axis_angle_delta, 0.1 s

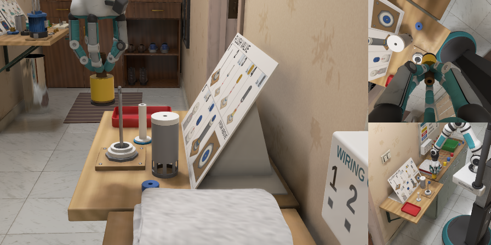R 457 99 987, 0 1 -100, -98 19 1, 14, tips 0 -15 146, 14 -4 146, 9 12 146, -10 13 146, -15 -5 145. Camera 758 -690 1157, -16 93 -33, 98 17 2

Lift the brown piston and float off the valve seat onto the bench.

position: -0.1 -1.9 -4.8; rotation: -0.55 -0.39 0.74 0.8; gripper: 0.0; thumb: 0.0 1.1 -0.6; index: -1.6 0.3 -0.9; middle: -1.0 -1.3 -1.0; ring: 0.9 -1.3 -0.9; little: 1.3 0.5 -0.8
